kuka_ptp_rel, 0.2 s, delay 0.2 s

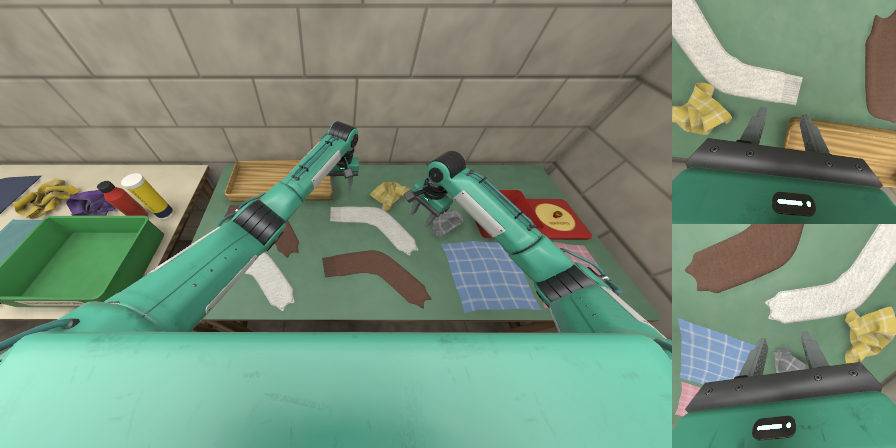R joints 39 39 -41 99 53 -103 93, 584 -284 177, 1 0 -100, 82 57 1, 50. L joints 58 -9 -40 44 29 -97 34, 729 -20 171, -1 1 -100, 0 100 1, 50. Torso joints 793. Base. Head 0 54. Camera 130 -2 774, 58 0 -82, 0 -100 0

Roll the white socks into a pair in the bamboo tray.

R: PTP_REL {A1 -0.16, A2 -0.07, A3 0.13, A4 -0.06, A5 -0.15, A6 0.02, A7 -0.12}
L: PTP_REL {A1 0.06, A2 0.03, A3 -0.28, A4 -0.19, A5 0.25, A6 0.22, A7 0.06}
SET_torso({t1 -19.1})
